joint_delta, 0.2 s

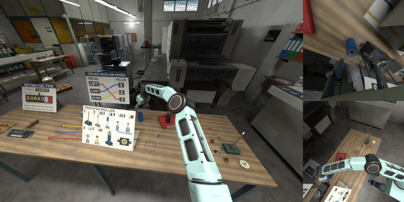R joints -6 66 43 49 -34 54 -13, 720 334 149, 24 29 -93, -75 66 1, 73. Torso joints 435. Base. Camera 7 145 730, 82 9 -56, 11 -99 0

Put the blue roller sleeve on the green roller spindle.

R499520491502497477498500 B500500500
